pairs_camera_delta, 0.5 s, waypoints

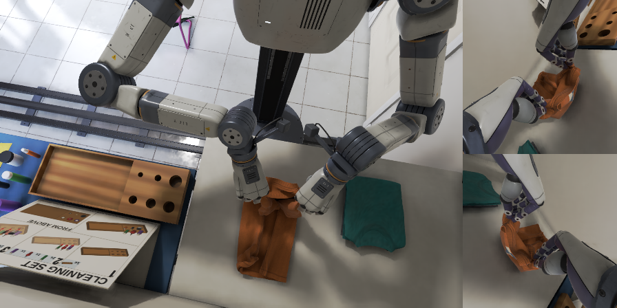R 64 90 724, 2 29 96, 32 91 -28, 0, tips 14 42 125, 21 54 126, 4 54 125, -13 47 122, -28 49 109. L 188 113 712, 3 30 95, 66 -72 20, 0, tips 15 -39 124, 21 -51 126, 3 -48 124, -13 -47 122, -28 -49 109. Base. Camera 893, -2 -30 -95

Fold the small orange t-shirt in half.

R: position x=-10 y=+53 z=-18 rotation rx=+2.4 ry=-0.8 rz=+0.2 thumb thumb_x=+6 thumb_y=+37 thumb_z=-20 index index_x=-2 index_y=-23 index_z=-11 middle middle_x=+1 middle_y=-10 middle_z=-5 ring ring_x=+0 ring_y=+0 ring_z=+0 little little_x=+0 little_y=+1 little_z=+0 | L: position x=-11 y=+54 z=-18 rotation rx=+2.1 ry=+1.6 rz=-0.6 grip=+1 thumb thumb_x=+6 thumb_y=-35 thumb_z=-19 index index_x=-2 index_y=+23 index_z=-11 middle middle_x=+2 middle_y=+7 middle_z=-4 ring ring_x=+0 ring_y=-1 ring_z=+0 | base forward=+0 left=+0 turn_left=+0.0
